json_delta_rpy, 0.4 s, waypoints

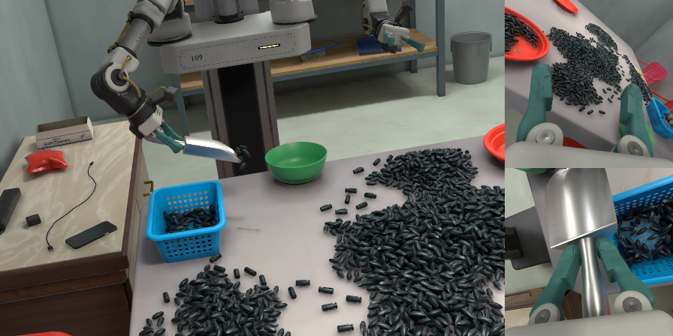R 571 -185 176, -6 56 -83, 99 -5 -10, 16. L 289 424 232, 99 10 -8, 12 -93 36, 72. Camera 1940 -99 717, -91 5 -42, 11 99 -13

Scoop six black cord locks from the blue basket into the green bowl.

{"right": {"position": {"x": -13.5, "y": 80.0, "z": 2.0}, "rotation": {"roll": -1.0, "pitch": -0.2, "yaw": 14.6}, "grip": 0.00}, "left": {"position": {"x": -0.1, "y": 0.3, "z": -0.1}}}
